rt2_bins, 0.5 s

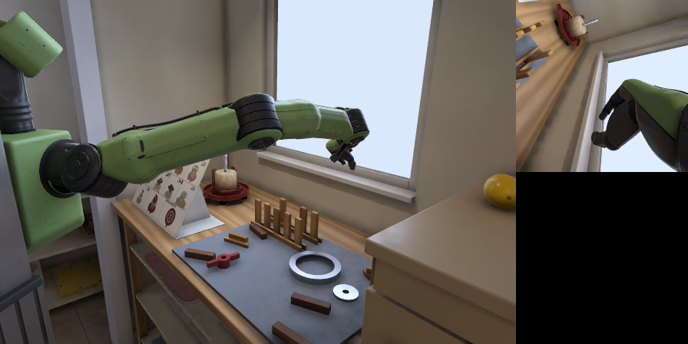R 550 -651 262, 55 -37 -75, 69 71 15, 13, tips 15 27 124, 15 67 125, 6 44 74, -10 41 66. Camera -473 -678 529, 92 28 -28, 29 -96 0

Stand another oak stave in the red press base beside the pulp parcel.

0 153 162 105 131 74 81 221 128 128 128 128 128 128 128 128 128 128 128 128
